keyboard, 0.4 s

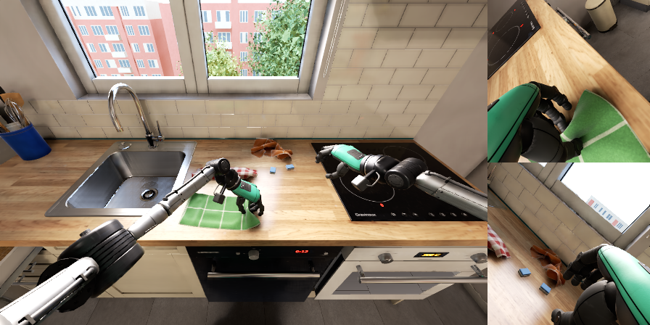R 268 399 462, -21 88 43, -37 -48 80, 42, tips 15 18 124, 21 76 125, 4 75 126, -13 76 121, -28 77 109. L 18 568 412, -2 100 0, -100 -2 5, 29, tips 15 -29 125, 21 -89 125, 4 -57 125, -13 -58 122, -28 -59 109. Base. Head 0 39. Camera 733, 0 63 78, 100 0 0

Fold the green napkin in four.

L> a1 s1 x23 thumb 0 -5 0 middle 0 6 0 ring 0 6 0 little -1 7 0
